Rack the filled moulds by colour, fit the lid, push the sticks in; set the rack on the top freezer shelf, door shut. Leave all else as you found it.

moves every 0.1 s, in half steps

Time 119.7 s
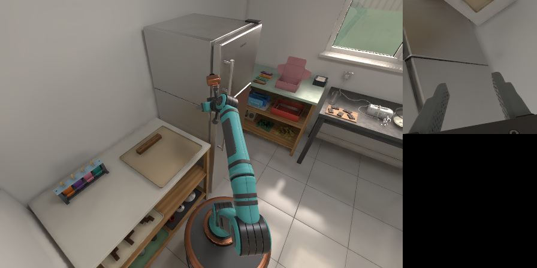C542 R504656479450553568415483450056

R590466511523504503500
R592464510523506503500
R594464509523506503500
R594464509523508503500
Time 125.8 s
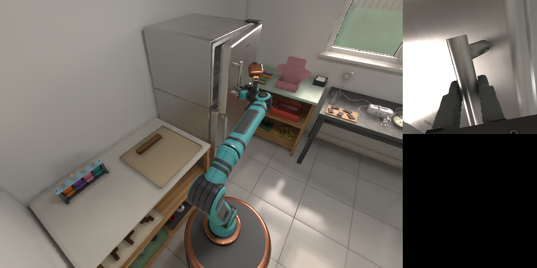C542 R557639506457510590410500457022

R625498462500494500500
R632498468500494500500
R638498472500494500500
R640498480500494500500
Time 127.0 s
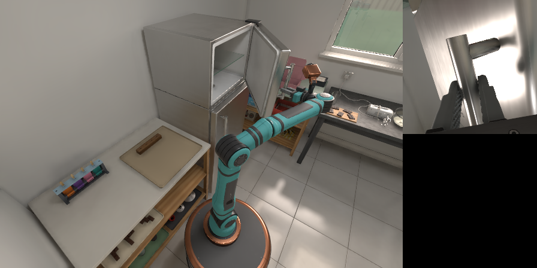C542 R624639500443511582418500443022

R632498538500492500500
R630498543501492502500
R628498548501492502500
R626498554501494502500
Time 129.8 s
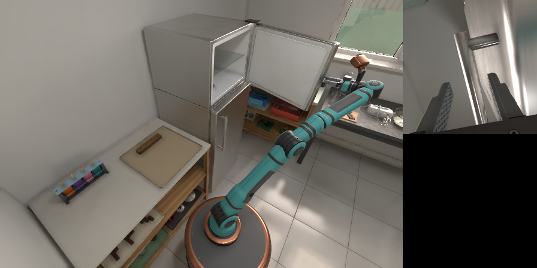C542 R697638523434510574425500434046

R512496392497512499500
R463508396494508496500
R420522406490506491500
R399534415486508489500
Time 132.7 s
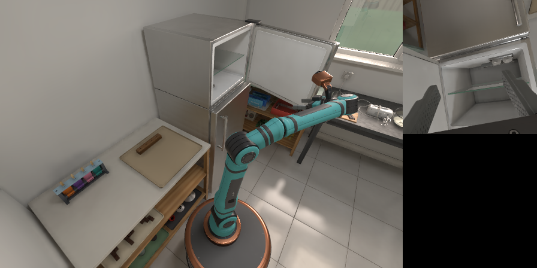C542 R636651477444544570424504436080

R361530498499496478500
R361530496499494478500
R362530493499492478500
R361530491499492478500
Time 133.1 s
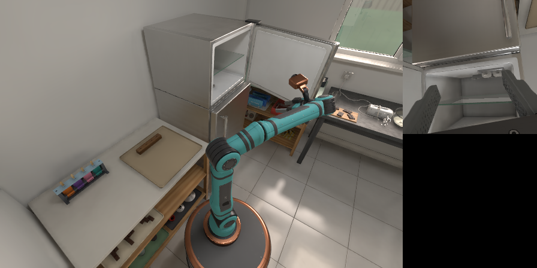C542 R613657477447551568427513433080

R362532489501490478500
R361532487502490479500
R363532486502488479500
R362532484500486480500
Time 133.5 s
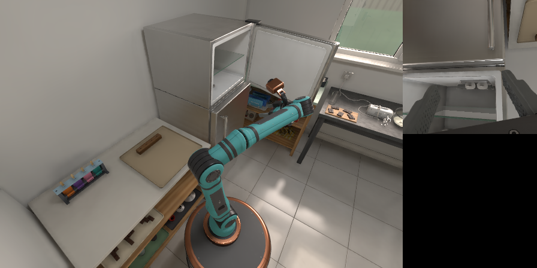C542 R590662476450557565433522429080

R363532482500486480500
R362532480503484481500
R363532477503484481500
R363534477504482483500
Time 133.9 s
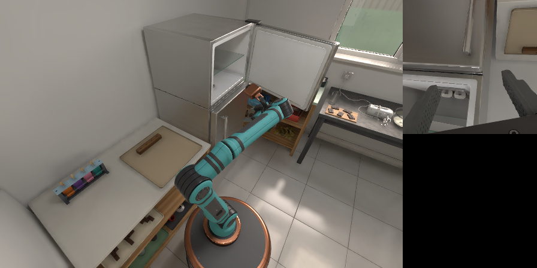C542 R566668473451562562442530424080

R365534476504482483500
R369534475504482483500
R372534473504482485500
R379530472505482487500
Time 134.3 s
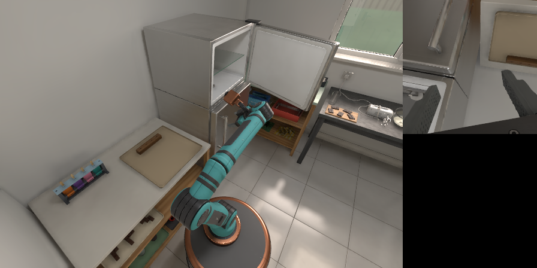C542 R544674469452566558453537419080

R388530473506482489500
R397526475506482489500
R407524477507484490500
R414522479505486491500
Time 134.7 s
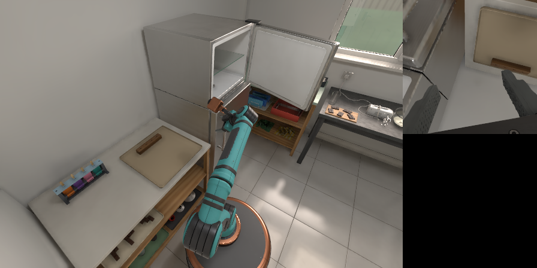C542 R526679465451568555465542417080

R417522480506486493500
R421520480506486493500
R424520481506486493500
R426518480506486493500
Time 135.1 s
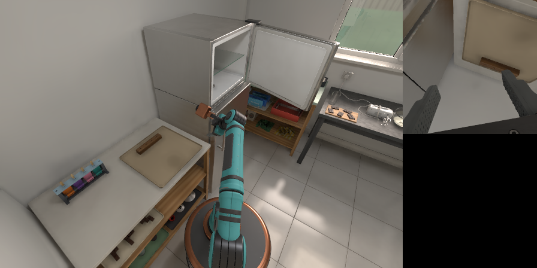C542 R512683461451569554473547416080

R426518480505486496500
R426518480505486496500
R428518481505488496500
R428518481507488495500
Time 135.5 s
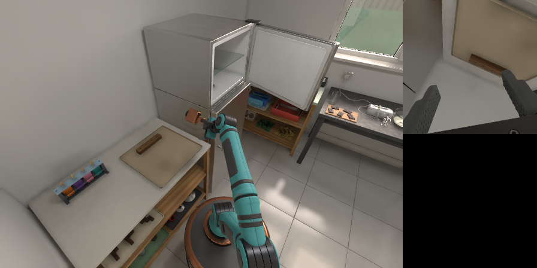C542 R500687458450569552481550415080

R428520479507488495500
R425520478507486497500
R425520478507486497500
R425520478507486497500
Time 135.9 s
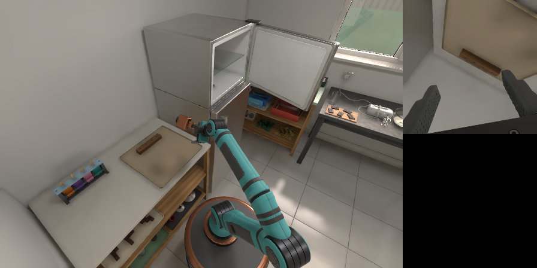C542 R488690454448568551489554417080

R422520475507486497500
R419522474507486497500
R416522473507484497500
R414524472507484497500
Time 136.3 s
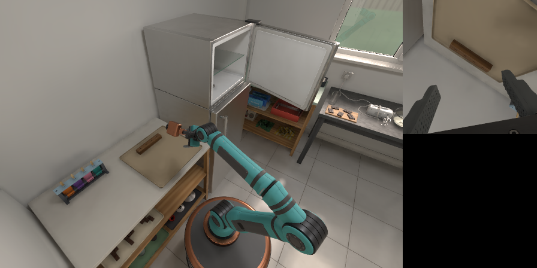C542 R476694450446567551497558419080

R408524470509484496500
R402526466509484496500
R395528461512482497500
R387532458514482496500
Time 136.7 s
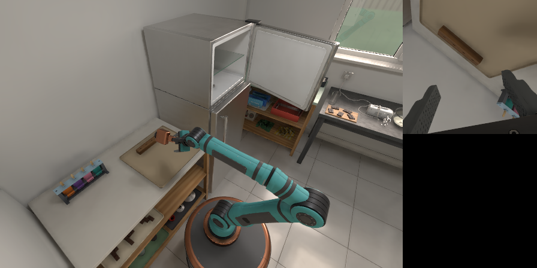C542 R460698444444566550505563422080

R381534454516480497500
R374536451517480499500
R369536446518480501500
R366538443520480500500
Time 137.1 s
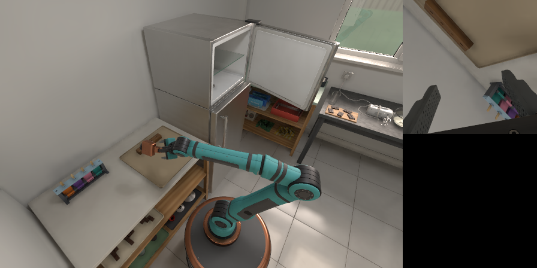C542 R441704437439562550514570430080

R367538441520480500500
R367536441521480502500
R369536440521482504500
R369534440524484505500
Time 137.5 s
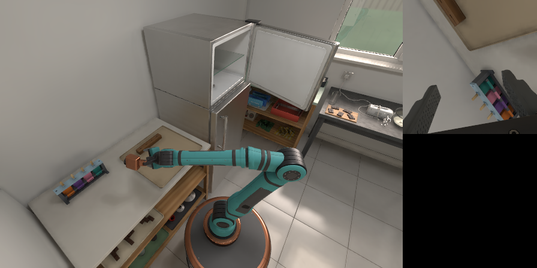C542 R420710427434556550521578441080

R368534438525484507500
R370534437525486507500
R373534435526486508500
R375534435527488508500
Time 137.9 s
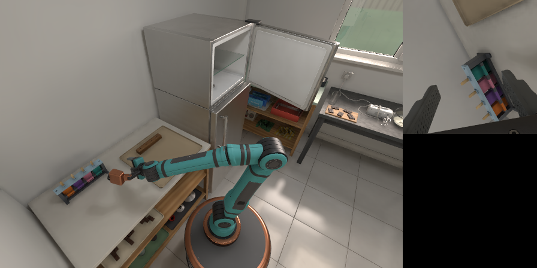C542 R398716417428546552523586455080

R375532435528490509500
R377530434529492511500
R377530434530492513500
R379528433531492515500
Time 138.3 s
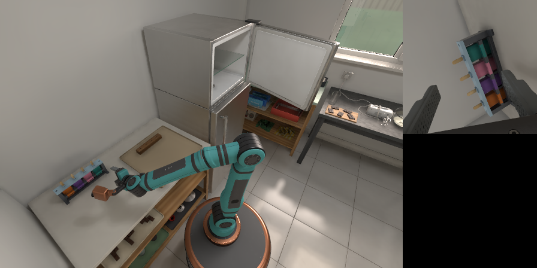C542 R377722406423533555520593470080

R380530435531494515500
R379532438531496515500
R386540454525498513500
R397550475520498511500
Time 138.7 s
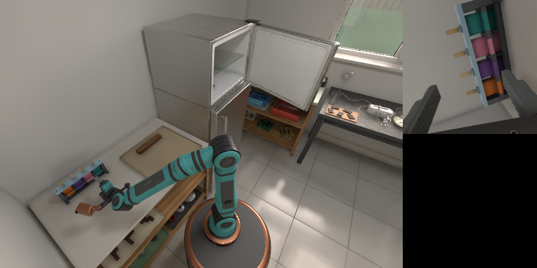C542 R357728396420518557513598487080

R423548499512500508500
R449540509
R474522511503500503500
R492510506
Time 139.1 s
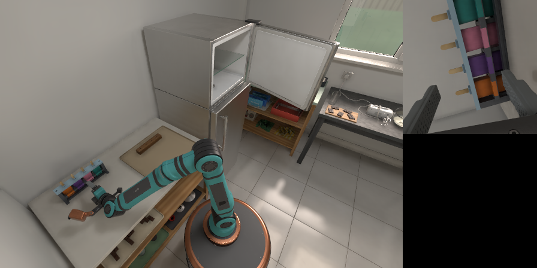C542 R346735396420512558510599492080

hold
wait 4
R504496500
R507496501
hold
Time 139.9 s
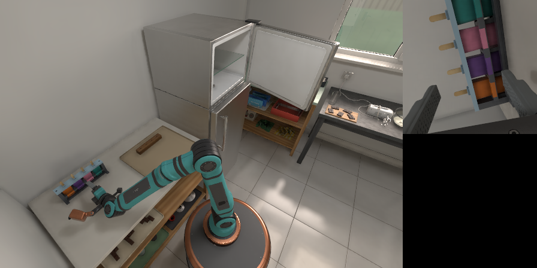C542 R346736397419512558509599493080

R504496500
hold
hold
R491500508500500500497
R478506519500498500497
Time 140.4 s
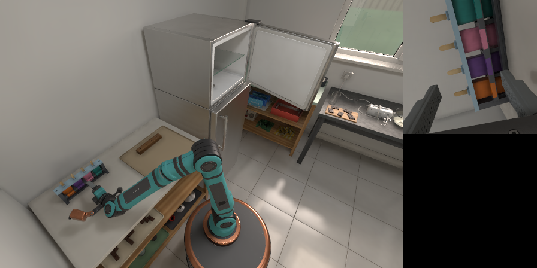C542 R346736397419512558509599493077

R453514538
R436522552
R427522558
R428520556500498500500
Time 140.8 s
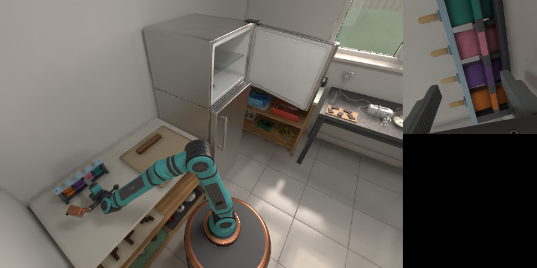C542 R336739404419512557510599493077

R441514545
R453508538
R460504528500500500500
R466502526
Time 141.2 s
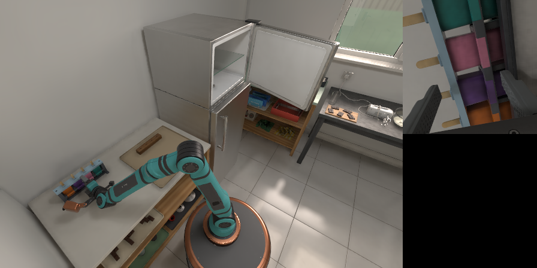C542 R327742411419512557510599493077

R468502523
R475500518
R485498511
R493498505500500500479
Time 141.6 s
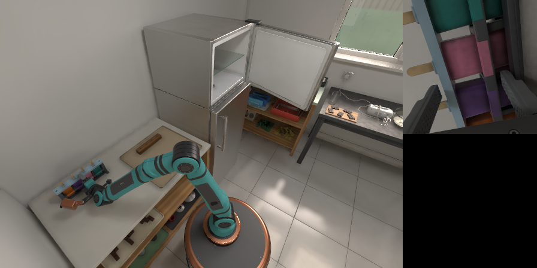C542 R322742415419512557510599493077

R499496503
hold
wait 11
R501494502
R501482502
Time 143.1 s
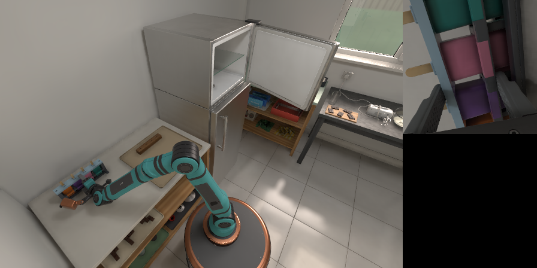C542 R321742415419513557510599493064

R503468501
R502450499
R506434499
R517416504502498504500
